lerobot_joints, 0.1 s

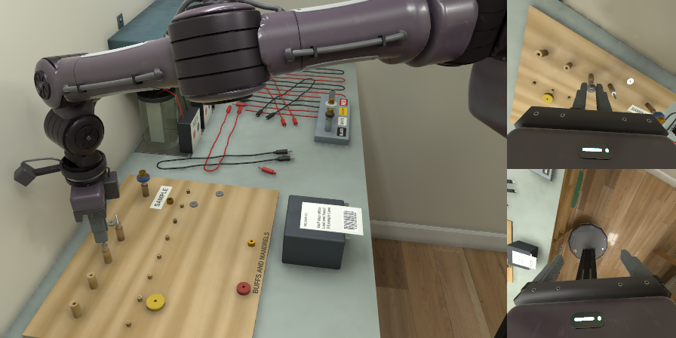R joints 157 23 -123 137 -43 40 -157, 300 -67 323, 0 0 -100, 0 -100 0, 110. L joints 94 97 -117 64 -69 10 146, 260 705 86, 1 0 -100, 100 -5 1, 17. Torso joints 828. Base. Camera -377 631 635, 78 -25 -58, -30 -95 1
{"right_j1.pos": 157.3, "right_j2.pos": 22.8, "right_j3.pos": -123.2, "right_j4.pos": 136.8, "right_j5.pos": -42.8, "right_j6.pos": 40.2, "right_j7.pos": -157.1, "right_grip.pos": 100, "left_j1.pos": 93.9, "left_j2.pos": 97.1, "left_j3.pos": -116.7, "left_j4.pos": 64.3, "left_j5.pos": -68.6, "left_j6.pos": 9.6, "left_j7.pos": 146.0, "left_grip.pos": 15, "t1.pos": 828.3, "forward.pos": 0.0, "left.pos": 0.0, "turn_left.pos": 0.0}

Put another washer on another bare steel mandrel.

{"right_j1.pos": 157.3, "right_j2.pos": 22.8, "right_j3.pos": -123.2, "right_j4.pos": 136.8, "right_j5.pos": -42.8, "right_j6.pos": 40.2, "right_j7.pos": -157.1, "right_grip.pos": 100, "left_j1.pos": 93.5, "left_j2.pos": 96.7, "left_j3.pos": -117.3, "left_j4.pos": 64.0, "left_j5.pos": -67.8, "left_j6.pos": 10.2, "left_j7.pos": 146.3, "left_grip.pos": 0, "t1.pos": 828.3, "forward.pos": 0.1, "left.pos": 0.0, "turn_left.pos": 0.0}
